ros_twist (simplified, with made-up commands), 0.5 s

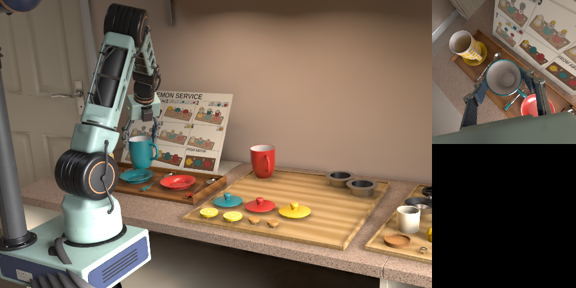R 559 270 948, 28 40 -87, 82 -58 0, 82. Base. Camera -829 -866 1411, 82 50 -27, 50 -86 -6

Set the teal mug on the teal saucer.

twist: {linear: {x: -0.019, y: 0.029, z: -0.039}, angular: {x: 0.00, y: 0.00, z: 0.00}}
gripper: {position: 0.076}
cmd_vel: {linear: {x: 0.000, y: 0.000}, angular: {z: 0.000}}
